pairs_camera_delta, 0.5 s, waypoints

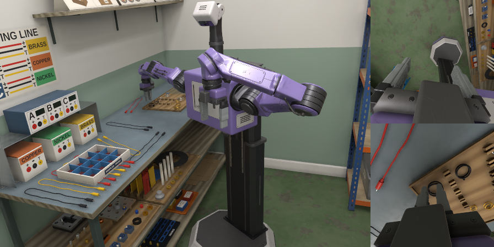R -264 -177 2251, 8 92 37, 71 -32 63, 20. L 102 -11 1114, 8 93 37, -58 -26 77, 94. Base. Camera 714, -8 -92 -37

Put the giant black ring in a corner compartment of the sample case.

R: position x=+19 y=+33 z=+4 grip=-20 | L: position x=+0 y=+0 z=+0 | base forward=+0 left=+0 turn_left=+0.0
